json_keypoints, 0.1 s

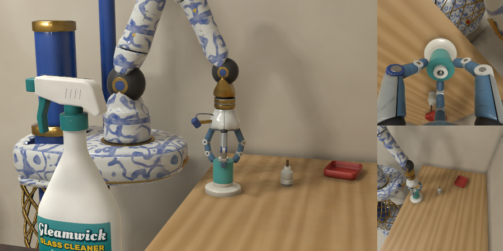R 350 3 895, 0 0 -100, -17 98 0, 57, tips 0 -36 146, 32 20 146, -31 18 146. Base. Camera 604 -1340 1285, -25 94 -21, 97 26 0
{"arm": {"points": [349.8, 3.7, 1015.0, 356.4, -34.6, 895.1, 343.1, 41.4, 894.9], "thumb": [0.0, -35.7, 146.1], "index": [31.9, 19.8, 146.5], "middle": [-31.4, 18.3, 146.4]}, "base": [0.0, 0.0, 0.000]}

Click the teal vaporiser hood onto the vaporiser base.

{"arm": {"points": [372.9, 18.1, 1047.8, 380.2, -23.3, 928.2, 366.0, 56.9, 927.3], "thumb": [0.0, -34.7, 146.1], "index": [32.9, 18.8, 146.5], "middle": [-29.4, 17.3, 146.4]}, "base": [0.1, 0.0, 0.000]}
